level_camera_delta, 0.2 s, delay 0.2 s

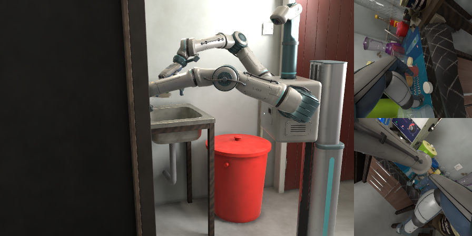R -39 199 1285, 0 100 0, -91 0 -42, 65, tips 15 -10 122, 16 103 119, 6 36 87, -9 32 79, -19 32 71. L -289 342 1221, -41 86 -30, 66 5 -75, 31, tips 15 -13 122, 15 -82 123, 7 -36 87, -9 -31 78, -18 -32 70. Camera 406, -1 23 97, 100 3 0

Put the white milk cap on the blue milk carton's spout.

R500500500500500500501t500500500i501500500m500500500r500500500l501500500 L493518494500500500493t500497500i500503500m499500500r500500499l501500500
